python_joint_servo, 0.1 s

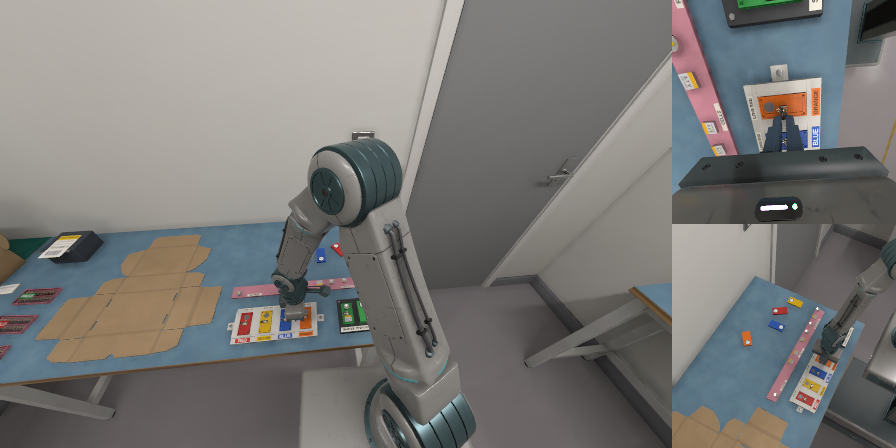R joints -27 30 17 132 -24 20 -27, 338 245 40, 0 0 -100, -100 -3 -1, 6. Torso joints 537. Base. Camera 6 146 734, 73 -4 -68, -5 -100 0
arm.servo_j([-0.466, 0.526, 0.292, 2.298, -0.424, 0.358, -0.480])
arm.gripper.move(0.006)
torso.move(0.537)
base.move(0.000, 0.000, 0.000)

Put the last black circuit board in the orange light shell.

arm.servo_j([-0.472, 0.540, 0.283, 2.298, -0.433, 0.345, -0.475])
arm.gripper.move(0.007)
